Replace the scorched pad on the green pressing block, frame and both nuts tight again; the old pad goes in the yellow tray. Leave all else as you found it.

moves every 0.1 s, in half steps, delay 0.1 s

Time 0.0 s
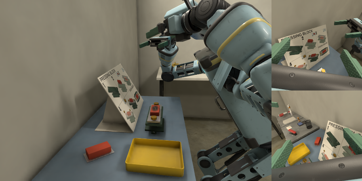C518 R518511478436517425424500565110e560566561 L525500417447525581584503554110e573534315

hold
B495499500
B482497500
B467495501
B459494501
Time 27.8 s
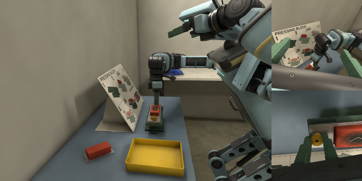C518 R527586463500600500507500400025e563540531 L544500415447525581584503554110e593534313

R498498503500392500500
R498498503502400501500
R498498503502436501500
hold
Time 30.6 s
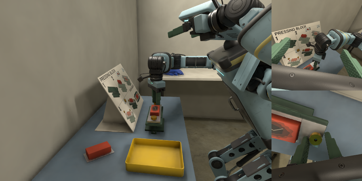C518 R526586464501600500474500597035e563541531 L544500415447525581584503554110e593534313

R500500500500604500500
R500500500500604500500
R500500500500602500500
R501500498500602500500
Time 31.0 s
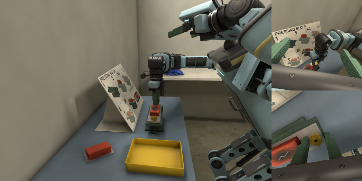C518 R526586464500600500551500586035e563541531 L544500415447525581584503554110e593534313

R500500500500602500500
R500500500500594500500
R500500500500558500500
R500500500500520500500
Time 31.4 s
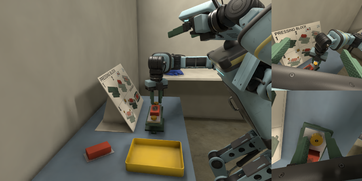C518 R526586464500600500594500535035e563542531 L544500415447525581584503554110e593534313

hold
hold
R500500500500456500478
R500500500500412500500
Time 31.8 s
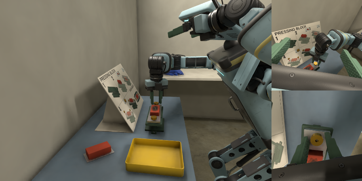C518 R526586464500600500598500519035e563542531 L544500415447525581584503554110e593534313

R500500500500398500500
R502500501501398498500
R502498501501398498500
R502498501500398500500
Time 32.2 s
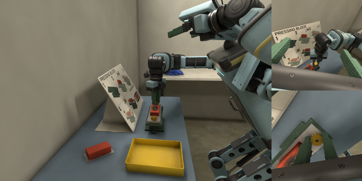C518 R526586464500600500562500579025e563541530 L544500415447525581584503554110e593534313

R503498502500398500500
R503498502501396498500
R503498502501398498500
R502498504501398498500
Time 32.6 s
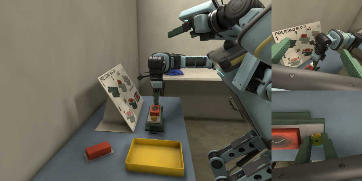C518 R526586463500600500488500599024e563541530 L543500415447525581584502554110e593534313

R502498504501398498500
R503498505501398498500
R502498507501398498500
R502496507503398500500
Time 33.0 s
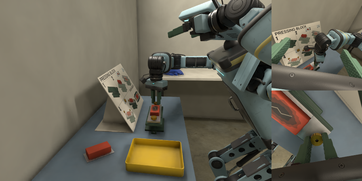C518 R526586463500600499421500561024e563541530 L544500415447525581584503554110e593534313

R501496506503398500500
R501496506501398498500
R499496507500398500500
R499496507503398500500
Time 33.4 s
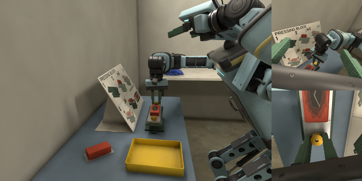C518 R526586463500600499401500488024e563541530 L544500415447525581584503554110e593534313

R499496507503398500500
R498496506502398501500
R498496506502398501500
R498496506502398501500
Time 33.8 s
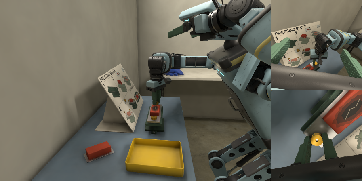C518 R527586463500600499439500421024e563540531 L544500415447525581584503554110e593534313

R496498505501398498500
R496498505501398498500
R498498503502398501500
R498498503500398503500
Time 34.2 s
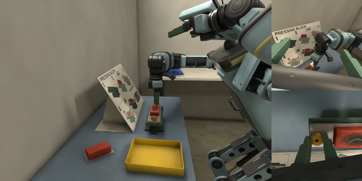C518 R527585463501600500513499401024e563540531 L544500415447525581584503554110e593534313

R498498503500398500500
R499498502500406500500
R499498502502442501500
R499498502502480501500
